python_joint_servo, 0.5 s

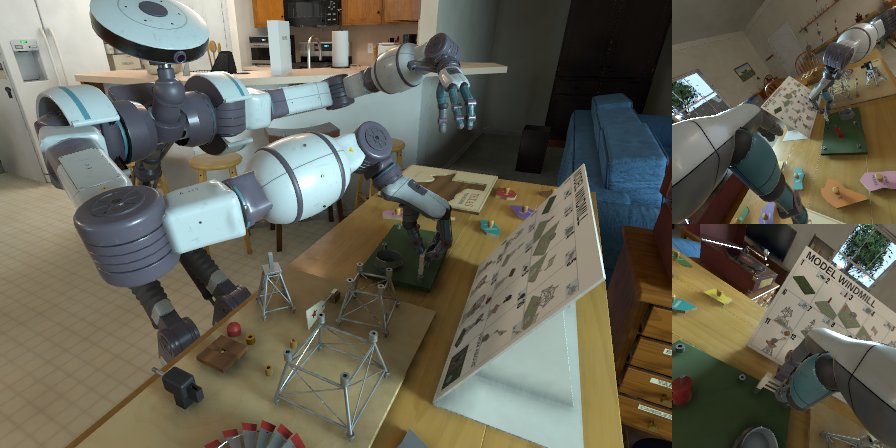R joints 120 18 -82 98 46 -81 70, 811 146 75, 8 3 -100, 98 17 8, 0, tips 22 47 153, 34 65 155, 9 67 154. L joints 119 87 -63 95 123 -65 -38, 686 528 256, 20 -21 -96, -68 67 -29, 119, tips 21 14 152, 30 -130 154, 6 -130 154. Torso joints 274. Camera 1108 -537 491, -56 71 -44, 79 61 -2
right.servo_j([2.095, 0.312, -1.426, 1.703, 0.802, -1.414, 1.226])
right.gripper.move(0.000)
right.move_thumb(0.022, 0.047, 0.153)
right.move_index(0.034, 0.065, 0.155)
right.move_middle(0.009, 0.067, 0.154)
left.servo_j([2.077, 1.519, -1.107, 1.654, 2.155, -1.142, -0.668])
left.gripper.move(0.119)
left.move_thumb(0.021, 0.014, 0.152)
left.move_index(0.030, -0.130, 0.154)
left.move_middle(0.006, -0.130, 0.154)
torso.move(0.274)

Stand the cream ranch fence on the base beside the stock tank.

right.servo_j([2.085, 0.312, -1.430, 1.703, 0.791, -1.409, 1.229])
right.move_thumb(0.023, 0.058, 0.150)
right.move_index(0.032, 0.059, 0.153)
right.move_middle(0.008, 0.062, 0.152)
